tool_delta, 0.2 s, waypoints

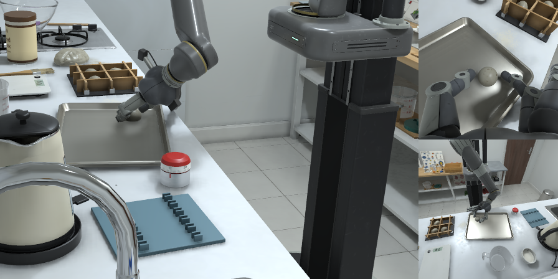R -166 615 1679, -55 68 48, 63 -4 78, 55, tips 0 -40 176, 30 125 157, 0 38 178, -30 125 157. Camera 643, 2 38 93, 100 -4 0

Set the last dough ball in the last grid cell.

R500500500500500500494t500505501m500497501r500501500
